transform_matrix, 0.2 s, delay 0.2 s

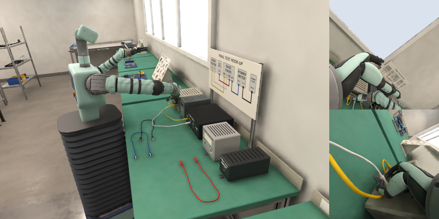R 601 -55 887, 24 -4 -97, 19 98 0, 0, tips 20 33 88, 15 50 91, 5 38 53. L 464 196 1312, -2 -98 18, -100 2 3, 81, tips 13 10 103, 18 -89 104, 3 -89 105. Base. Camera -135 -1375 1553, 40 82 -42, 88 -46 -7
right matrix: -0.952 0.194 0.239 0.601 0.189 0.981 -0.043 -0.055 -0.242 0.004 -0.970 0.887; gripper: 0.000; thumb: 0.020 0.033 0.088; index: 0.015 0.050 0.091; middle: 0.005 0.038 0.053
left matrix: 0.032 -0.999 -0.016 0.464 0.177 0.021 -0.984 0.196 0.984 0.029 0.177 1.312; gripper: 0.081; thumb: 0.013 0.010 0.103; index: 0.018 -0.089 0.104; middle: 0.003 -0.089 0.105
base: 0.000 0.000 0.000

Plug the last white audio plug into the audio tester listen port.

right matrix: -0.950 0.204 0.236 0.601 0.199 0.979 -0.045 -0.056 -0.240 0.004 -0.971 0.887; gripper: 0.001; thumb: 0.017 0.047 0.079; index: 0.019 0.034 0.081; middle: 0.005 0.037 0.053
left matrix: 0.032 -0.999 -0.016 0.468 0.175 0.021 -0.984 0.195 0.984 0.029 0.176 1.311
